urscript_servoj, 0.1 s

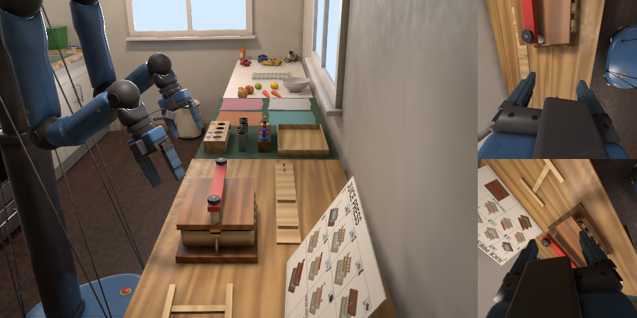R joints 25 -6 127 1 -95 98, 437 -376 254, 41 -17 -89, -75 50 -44, 84. L joints -35 2 120 -2 -97 -70, 439 -24 254, 36 -21 -91, -89 20 -40, 83. Torso joints 840. Base. Camera 654 -1320 709, -4 92 -40, 100 3 -3
servoj([0.4322, -0.0965, 2.2152, 0.0183, -1.6548, 1.7098]) # right
rq_move(28) # right
servoj([-0.6042, 0.0315, 2.0881, -0.0298, -1.6871, -1.2249]) # left
rq_move(29) # left
set_torso([0.840])
set_base([0.000, 0.000, 0.0000])

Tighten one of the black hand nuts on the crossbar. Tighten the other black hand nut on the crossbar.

servoj([0.4465, -0.1284, 2.2383, 0.0257, -1.6252, 1.6641]) # right
servoj([-0.6031, -0.0061, 2.1230, -0.0369, -1.6667, -1.2089]) # left
set_base([0.000, 0.000, 0.0001])
